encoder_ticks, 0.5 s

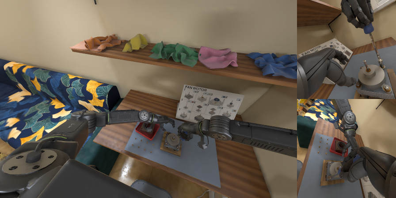R joints 92 47 -115 124 65 -38 31, 400 -71 244, -12 -1 -99, 54 84 -8, 19, tips 12 22 104, 20 51 105, 6 56 105, -9 36 47, -18 35 43. L joints 45 39 -79 90 117 -17 -50, 478 7 152, -2 -52 -85, -52 73 -43, 49, tips 13 -8 104, 20 -70 106, 5 -70 105, -8 -34 55, -18 -33 50. Torso joints 838. Base. Camera 130 27 751, 66 23 -71, 33 -94 0
3090,2587,741,3462,2787,1611,2401,19,12,22,104,20,51,105,6,56,105,-9,36,47,-18,35,43,2565,2488,1145,3073,3374,1850,1483,49,13,-8,104,20,-70,106,5,-70,105,-8,-34,55,-18,-33,50,838,0,0,2048

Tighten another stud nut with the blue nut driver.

2950,2565,873,3558,2465,1276,3001,4,13,31,102,20,48,104,5,50,103,-8,36,47,-18,35,43,2565,2488,1145,3075,3372,1850,1485,50,13,-9,105,20,-70,106,5,-70,105,-8,-34,55,-18,-33,50,838,0,0,2048
